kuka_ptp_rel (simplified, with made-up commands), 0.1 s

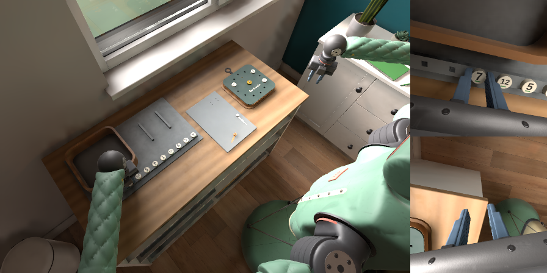R joints 100 99 -99 136 -90 92 107, 455 -511 90, 0 0 -100, -94 -34 0, 30. L joints 100 67 -108 107 -89 80 34, 720 445 33, 0 0 -100, -8 -100 0, 23. Torso joints 527. Base. Camera 303 452 968, 32 -36 -88, -73 -69 1

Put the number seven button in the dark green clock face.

L: PTP_REL {A1 0.30, A2 0.05, A3 0.22, A4 0.11, A5 0.23, A6 0.44, A7 0.04}
L: GRIP(0.0)
